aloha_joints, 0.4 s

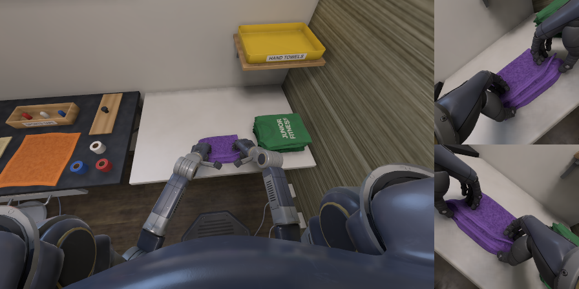R joints 6 -12 -4 101 21 -49 -20, 427 -140 825, 9 18 -98, 97 20 12, 41, tips 15 19 125, 21 74 125, 4 75 125, -12 75 122, -28 76 109. L joints 12 -6 -39 95 -8 -45 19, 426 1 825, 9 -18 -98, -97 21 -13, 41, tips 15 -19 124, 21 -74 125, 4 -75 125, -12 -75 122, -28 -77 109. Torso joints 666. Base. Head -6 60. Camera 97 -7 1511, 50 -5 -87, -11 -99 0
[0.209, -0.098, -0.687, 1.652, -0.145, -0.794, 0.339, 0.42, 0.015, -0.019, 0.124, 0.021, -0.074, 0.125, 0.004, -0.075, 0.125, -0.012, -0.075, 0.122, -0.028, -0.077, 0.109, 0.109, -0.202, -0.076, 1.755, 0.373, -0.853, -0.346, 0.42, 0.015, 0.019, 0.125, 0.021, 0.074, 0.125, 0.004, 0.075, 0.125, -0.012, 0.075, 0.122, -0.028, 0.076, 0.109, 0.666, 0.000, 0.000, 0.000, -0.106, 1.048]

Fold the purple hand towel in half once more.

[0.208, -0.095, -0.687, 1.631, -0.159, -0.750, 0.345, 0.28, 0.015, -0.025, 0.124, 0.021, -0.065, 0.126, 0.004, -0.067, 0.125, -0.012, -0.067, 0.122, -0.028, -0.068, 0.109, 0.107, -0.197, -0.076, 1.735, 0.393, -0.816, -0.365, 0.27, 0.015, 0.027, 0.125, 0.021, 0.065, 0.126, 0.004, 0.068, 0.126, -0.012, 0.067, 0.122, -0.028, 0.068, 0.109, 0.666, 0.000, 0.000, 0.000, -0.106, 1.048]
